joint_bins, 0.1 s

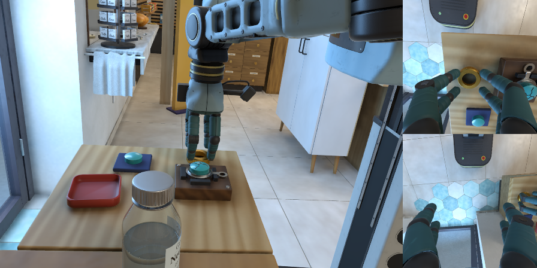R joints 100 26 -86 105 101 -96 -11, 410 -39 184, 0 0 -100, 0 100 0, 112, tips 19 -66 131, 19 66 131, -19 66 131, -19 -66 131. L joints 93 53 -105 115 -94 77 157, 427 194 29, 1 0 -100, -10 99 0, 33, tips 19 24 130, 19 -24 130, -19 -26 131, -19 25 131. Torso joints 710. Base. Camera 441 776 299, -2 -92 -38, -100 -1 8

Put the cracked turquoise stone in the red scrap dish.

128 128 128 128 128 128 128 255 128 128 128 128 128 128 128 128 128 128 128 128 132 135 131 127 132 133 122 79 128 128 128 128 127 128 128 126 128 128 129 128 128 128 128 128
